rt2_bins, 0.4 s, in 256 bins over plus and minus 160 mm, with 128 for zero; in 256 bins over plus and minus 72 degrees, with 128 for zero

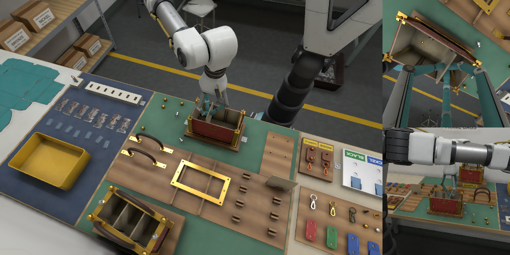R 367 -261 116, 0 -5 -100, 17 -98 5, 1, tips 0 -8 200, 4 4 200, -5 4 199. Base. Camera 773 -84 740, -44 -28 -86, -49 87 -4

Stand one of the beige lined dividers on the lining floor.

0 128 128 120 128 128 128 255 127 126 129 131 130 130 125 130 130 128 128 128
